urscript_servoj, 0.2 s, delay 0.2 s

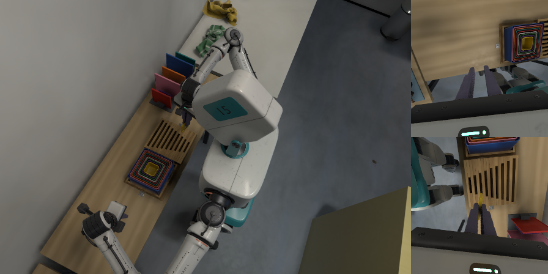R joints 113 48 -99 132 107 -82 8, 314 -145 1034, 0 6 -100, 97 -25 -1, 7. L joints 90 85 -67 115 111 -104 35, 345 365 1088, 0 -21 -98, 0 -98 21, 24. Torso joints 399. Base. Camera 94 427 2172, 9 -43 -90, -91 -39 10
servoj([1.9688, 0.8313, -1.7233, 2.3116, 1.8680, -1.4353, 0.1342]) # right
rq_move(241) # right
servoj([1.5743, 1.4816, -1.1743, 1.9991, 1.9289, -1.8169, 0.6058]) # left
rq_move(206) # left
set_torso([0.399])
set_base([0.000, 0.000, 0.0000])

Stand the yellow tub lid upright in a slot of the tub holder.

servoj([1.8604, 0.6524, -1.7845, 2.3756, 1.7053, -1.3007, 0.1556]) # right
rq_move(254) # right
servoj([1.5720, 1.4838, -1.1759, 2.0012, 1.9280, -1.8127, 0.6046]) # left
set_torso([0.400])
